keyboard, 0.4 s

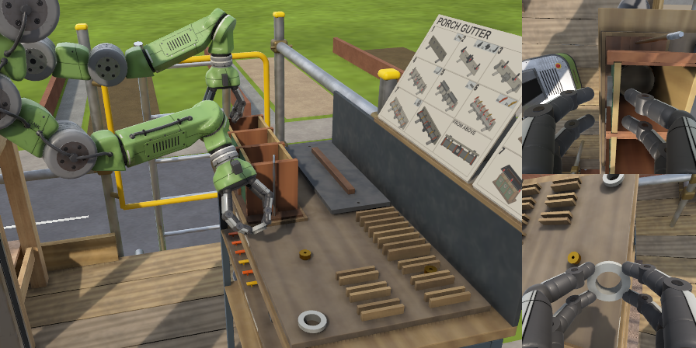R -25 593 994, 40 78 -47, -89 23 -39, 29, tips 19 -23 146, 18 22 146, -18 23 146, -18 -24 146. L -115 495 1425, 0 100 0, 97 0 23, 34, tips 18 25 146, 18 -25 147, -18 -25 147, -18 24 146. Base. Camera 685, -1 43 90, 100 2 0

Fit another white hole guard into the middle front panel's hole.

R> a60 r9 w86 k13 q23 l17 x15 L> a1 r1 s1
